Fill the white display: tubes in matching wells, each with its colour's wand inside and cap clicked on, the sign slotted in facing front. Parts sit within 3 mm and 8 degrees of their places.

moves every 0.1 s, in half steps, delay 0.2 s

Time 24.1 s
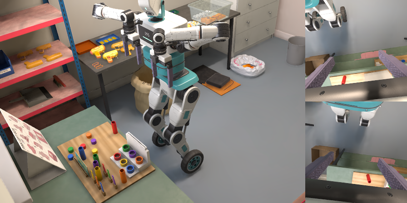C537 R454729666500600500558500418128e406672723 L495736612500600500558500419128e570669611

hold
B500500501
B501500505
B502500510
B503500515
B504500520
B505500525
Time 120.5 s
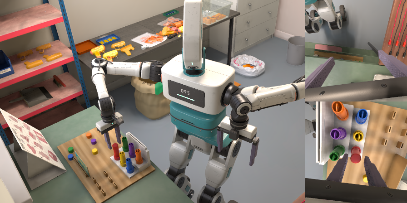C537 R426783545500600500422500438046e413710619 L566746477500600500579500439128e638680498

R404492510
R398502511e501500508
R398506511
R398508509
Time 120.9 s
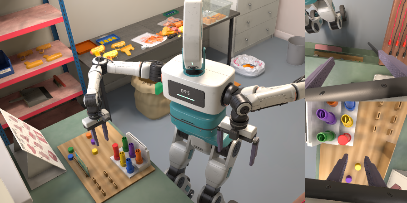C537 R407780548501600500421501438046e413710622 L566746477500600500579500439128e638680498

R398512509
R398516509
R400524509
R407538508
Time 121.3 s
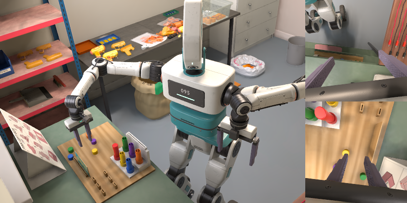C537 R385783550501600500421501438046e413711619 L566746477500600500579500439128e638680498

R415552509
R431566507
R451574503
R474564499
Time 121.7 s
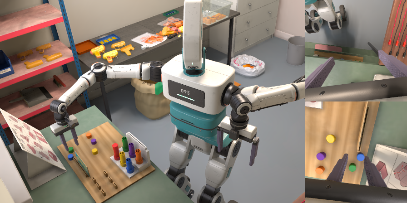C537 R366793552501600500421501438046e412716611 L566746477500600500579500439128e638680498

R490546499
R498524500
R500508500
hold
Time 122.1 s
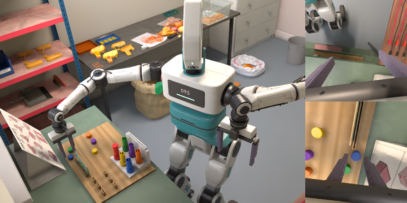C537 R363804552500600500422500438046e412721607 L566746477500600500579500439128e638680498

hold
R500514498
R500528498
R500534500
R500528500500500500475e501506492
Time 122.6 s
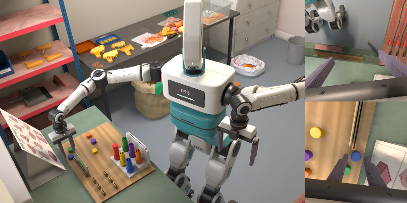C537 R363806552500600500421500438046e412723606 L566746477500600500579500439128e638680498

R500518500
hold
hold
R500500500
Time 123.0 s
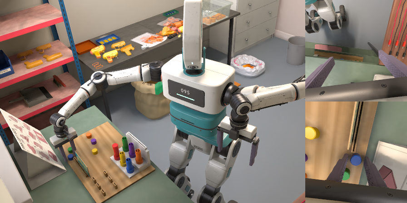C537 R363811552500600500421500438046e412724605 L566746477500600500579500439128e638680498

hold
hold
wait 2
R502478500
R504450498
